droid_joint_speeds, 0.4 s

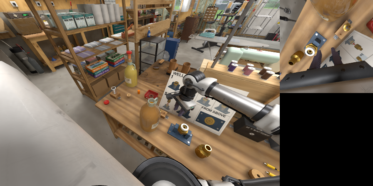R joints 59 105 -84 125 -74 86 -77, 622 35 156, -1 0 -100, 61 79 -1, 32. Torso joints 595. Base. Camera 238 46 610, 60 40 -70, 56 -83 0

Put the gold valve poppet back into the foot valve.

[-0.66, 0.06, -0.11, -0.37, 0.04, -0.01, 0.34, 0.73, 0.000, 0.000, 0.000, 0.000]
